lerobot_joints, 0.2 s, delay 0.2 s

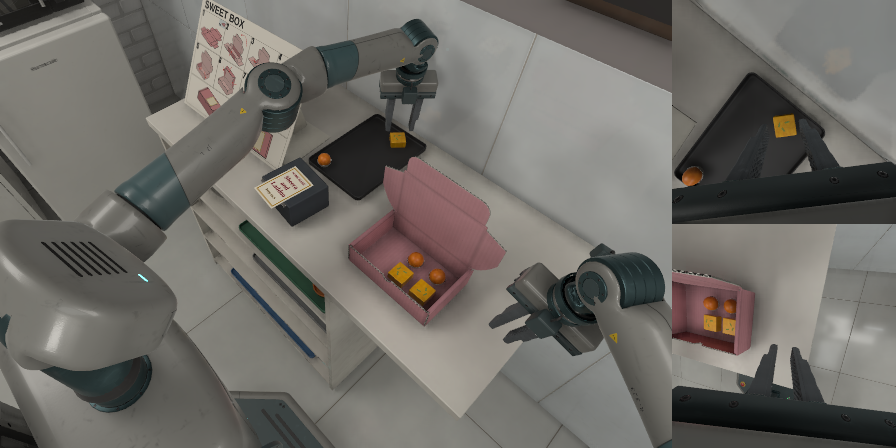R joints 98 56 -82 112 -73 89 -121, 542 -252 112, 0 26 -97, -1 -97 -26, 22. L joints 101 11 -115 30 -73 84 -116, 854 255 66, 10 12 -99, 73 -68 -1, 50. Torso joints 558. Camera 128 -266 819, 41 43 -80, 72 -69 0
{"right_j1.pos": 97.6, "right_j2.pos": 56.3, "right_j3.pos": -82.1, "right_j4.pos": 112.5, "right_j5.pos": -72.8, "right_j6.pos": 88.6, "right_j7.pos": -121.5, "right_grip.pos": 17, "left_j1.pos": 101.0, "left_j2.pos": 11.0, "left_j3.pos": -114.8, "left_j4.pos": 30.1, "left_j5.pos": -73.2, "left_j6.pos": 84.5, "left_j7.pos": -116.0, "left_grip.pos": 39, "t1.pos": 558.1}

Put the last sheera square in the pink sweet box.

{"right_j1.pos": 97.6, "right_j2.pos": 56.3, "right_j3.pos": -82.1, "right_j4.pos": 112.5, "right_j5.pos": -72.8, "right_j6.pos": 88.6, "right_j7.pos": -121.5, "right_grip.pos": 17, "left_j1.pos": 98.8, "left_j2.pos": 12.1, "left_j3.pos": -115.1, "left_j4.pos": 33.1, "left_j5.pos": -74.2, "left_j6.pos": 81.4, "left_j7.pos": -113.9, "left_grip.pos": 39, "t1.pos": 558.1}
